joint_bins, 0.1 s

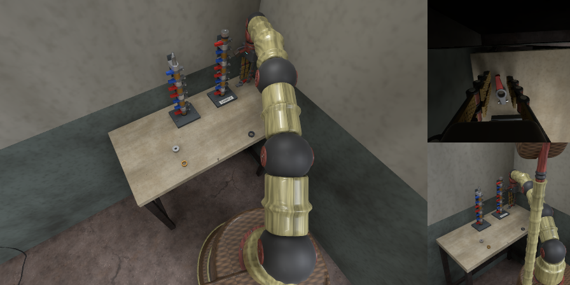R joints 15 58 12 35 1 74 58, 835 -207 755, 0 1 -100, -96 -29 0, 33. Torso joints 22. Base. Camera 46 172 1498, 50 -13 -85, -25 -97 0

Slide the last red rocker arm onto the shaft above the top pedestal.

128 128 129 128 128 127 128 14 128 128 128 128
